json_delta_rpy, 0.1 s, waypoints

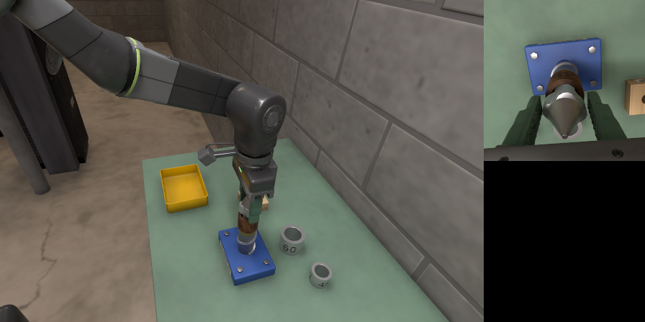R 623 44 170, 0 0 -100, 20 98 0, 48. Camera 388 -299 600, 42 68 -60, 87 -49 5

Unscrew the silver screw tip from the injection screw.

{"arm": {"position": {"x": -0.7, "y": 0.0, "z": 0.9}, "rotation": {"roll": 0.0, "pitch": 0.0, "yaw": -29.5}}}
